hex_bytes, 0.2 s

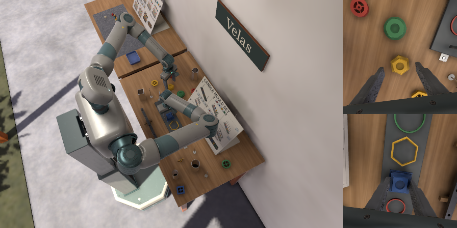R -101 1449 715, 0 100 0, -90 0 -43, 47. L -93 1429 968, 0 100 0, -63 0 -78, 77. Base. Camera 2335, -5 89 45, 100 6 0

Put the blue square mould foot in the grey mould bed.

802800824800800800B63800800800800800800653800800800
